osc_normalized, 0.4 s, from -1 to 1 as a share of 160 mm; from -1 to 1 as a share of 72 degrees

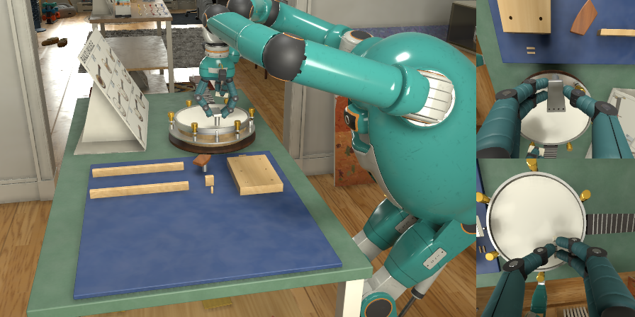R 497 -183 132, 21 -4 -98, 7 -100 6, 0, tips 0 -9 145, 12 8 146, -12 8 146. L 524 -22 123, 3 -1 -100, 100 6 2, 20, tips 0 19 145, 12 -18 146, -12 -18 146. Base. Camera 601 1279 568, -9 -91 -41, -99 10 0

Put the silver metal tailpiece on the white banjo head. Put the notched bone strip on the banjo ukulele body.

[0.094, -0.566, -0.002, 0.003, 0.001, -0.005, 0.99, 0.000, 0.000, 0.000, 0.000, 0.000, 0.000, 0.000, 0.000, 0.000, -0.013, -0.077, -0.088, 0.000, 0.016, 0.001, 0.91, 0.000, 0.000, 0.000, 0.000, 0.000, 0.000, 0.000, 0.000, 0.000, 0.000, 0.000, 0.000]
